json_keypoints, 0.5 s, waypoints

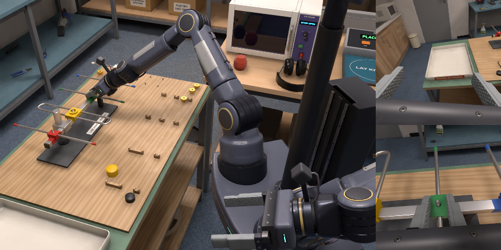R 494 -684 132, 65 -46 -60, -57 -82 0, 25. L 294 255 422, 84 -44 -31, -52 -81 -27, 110. Base. Camera 484 637 972, -23 -75 -62, -96 28 1
{"right": {"points": [415.1, -629.2, 204.3, 506.4, -665.9, 132.1, 480.9, -702.6, 132.3]}, "left": {"points": [193.3, 307.4, 458.8, 260.7, 201.9, 404.3, 328.3, 307.3, 439.0]}, "base": [0.0, 0.0, 0.000]}

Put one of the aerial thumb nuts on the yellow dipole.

{"right": {"points": [415.1, -629.1, 204.3, 510.4, -660.1, 132.2, 476.9, -708.3, 132.4]}, "left": {"points": [193.1, 307.5, 458.8, 260.5, 202.0, 404.4, 328.1, 307.5, 439.0]}, "base": [-0.1, -0.1, 0.000]}
